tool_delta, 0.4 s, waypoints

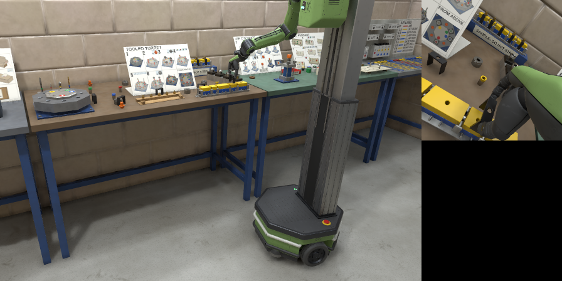R 151 501 2123, -6 100 1, -48 -4 88, 26, tips 17 18 124, 18 75 126, 6 45 62, -10 43 56. Base. Camera 1472, 1 41 91, 100 -3 0

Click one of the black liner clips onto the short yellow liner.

R498500502501500500485t502532491i501469490m500500500r500500500 B500500500
